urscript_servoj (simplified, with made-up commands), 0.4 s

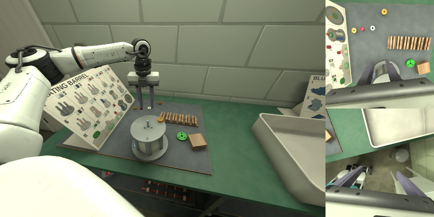R joints -12 130 27 103 -49 90 -153, 384 -348 289, 0 0 -100, 0 -100 0, 128. L joints 111 59 -104 91 -78 95 -117, 480 354 161, -1 -1 -100, 52 -85 0, 43. Torso joints 369. Head 32 38. Camera 143 46 491, 67 42 -62, 53 -85 0
right: servoj([-0.2045, 2.2737, 0.4658, 1.8002, -0.8605, 1.5758, -2.6675])
right: rq_move(0)
left: servoj([1.9425, 1.0239, -1.8124, 1.5927, -1.3688, 1.6502, -2.0423])
left: rq_move(170)
set_torso([0.369])
set_head([0.5622, 0.6627])

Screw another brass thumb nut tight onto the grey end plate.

right: servoj([-0.2042, 2.2743, 0.4661, 1.7991, -0.8597, 1.5775, -2.6680])
left: servoj([1.8738, 1.0415, -1.8443, 1.3672, -1.4249, 1.5945, -1.7342])
